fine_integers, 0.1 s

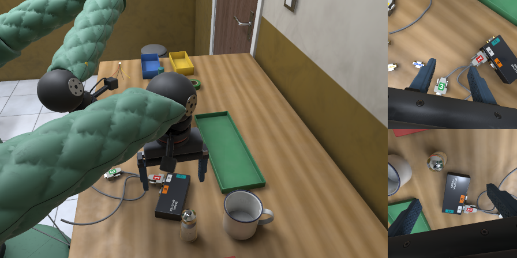R 738 -218 147, 0 0 -100, -99 -16 0, 110. L 605 -56 127, 45 26 -85, 48 -88 -1, 54. Camera 748 -628 621, 6 77 -63, 100 -6 2
73764,-21761,14673,-23916,20364,-21,11000,60527,-5620,12717,-28054,-7218,-7862,5409

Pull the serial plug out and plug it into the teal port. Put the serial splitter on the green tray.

73704,-20973,12905,-22245,22178,0,11000,62168,-7492,11032,-29260,-2929,-9213,5409
